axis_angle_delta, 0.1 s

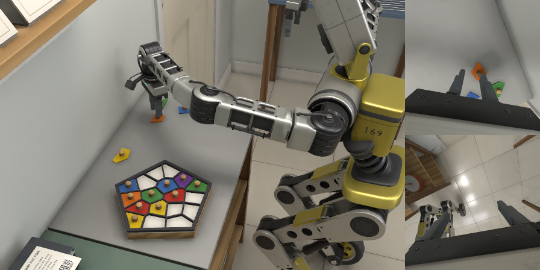R 320 -440 152, 0 0 -100, 0 -100 0, 110. L 590 143 56, -1 0 -100, 80 -59 -1, 34. Base. Camera -47 1096 901, 34 -69 -64, -90 -44 0

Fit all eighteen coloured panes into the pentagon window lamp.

right position: 0.0 0.0 0.0
left position: 0.9 -1.8 -0.6; rotation: -0.07 -0.29 -0.95 1.6
base: 0.0 0.0 0.0
